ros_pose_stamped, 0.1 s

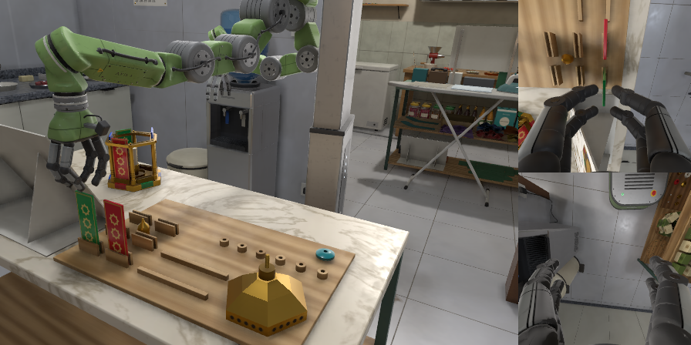R 451 -283 1001, 0 0 -100, 0 100 0, 126, tips 18 -74 147, 18 74 147, -18 74 147, -18 -74 147. L 276 770 999, 0 -1 -100, 16 99 -1, 18, tips 18 17 147, 18 -17 146, -18 -17 146, -18 17 146. Base. Camera -311 1368 1315, 30 -89 -35, -94 -33 3
right_pose: {position: {x: 0.4513, y: -0.2834, z: 1.0010}, orientation: {x: 0.000, y: -1.000, z: 0.000, w: 0.001}}
right_gripper: {position: 0.1261}
right_thumb: {thumb_x: 0.0184, thumb_y: -0.0738, thumb_z: 0.1467}
right_index: {index_x: 0.0184, index_y: 0.0737, index_z: 0.1467}
right_middle: {middle_x: -0.0184, middle_y: 0.0737, middle_z: 0.1467}
right_ring: {ring_x: -0.0184, ring_y: -0.0737, ring_z: 0.1467}
left_pose: {position: {x: 0.2758, y: 0.7700, z: 0.9993}, orientation: {x: 0.082, y: 0.997, z: -0.003, w: 0.001}}
left_gripper: {position: 0.0180}
left_thumb: {thumb_x: 0.0180, thumb_y: 0.0170, thumb_z: 0.1466}
left_index: {index_x: 0.0184, index_y: -0.0171, index_z: 0.1464}
left_middle: {middle_x: -0.0184, middle_y: -0.0171, middle_z: 0.1461}
left_ring: {ring_x: -0.0184, ring_y: 0.0167, ring_z: 0.1461}
base: {forward: 0.0000, left: 0.0000, turn_left: 0.000}

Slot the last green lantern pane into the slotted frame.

right_pose: {position: {x: 0.4512, y: -0.2833, z: 1.0011}, orientation: {x: 0.000, y: -1.000, z: 0.000, w: 0.001}}
right_index: {index_x: 0.0184, index_y: 0.0736, index_z: 0.1467}
left_pose: {position: {x: 0.2766, y: 0.7670, z: 1.0000}, orientation: {x: 0.082, y: 0.997, z: -0.004, w: 0.001}}
left_gripper: {position: 0.0178}
left_index: {index_x: 0.0184, index_y: -0.0164, index_z: 0.1464}
left_middle: {middle_x: -0.0184, middle_y: -0.0172, middle_z: 0.1461}
